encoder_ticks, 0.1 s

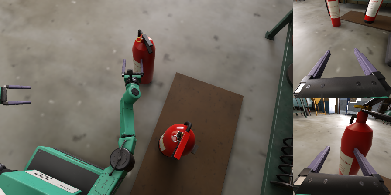R joints 86 19 -104 46 41 -5 -121, 802 -89 331, 89 37 -28, 38 -92 0, 80. L joints -42 73 50 92 134 -74 111, 432 394 244, 49 -72 -50, -81 -59 5, 80. Torso joints 9. Camera 354 -330 1204, 31 10 -95, 37 -93 2
3032,2261,865,2574,2513,1991,667,80,1569,2876,2614,3097,3568,1211,3315,80,9

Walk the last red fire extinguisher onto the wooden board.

3035,2248,852,2579,2523,2004,666,80,1569,2877,2612,3096,3568,1212,3315,80,9
